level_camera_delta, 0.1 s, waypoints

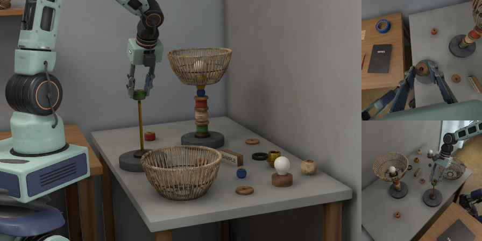R -148 357 1882, -20 87 45, 91 0 41, 40. Base. Camera 1350, -1 24 97, 100 4 0

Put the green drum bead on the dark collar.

R500509500500500500490 B500500500
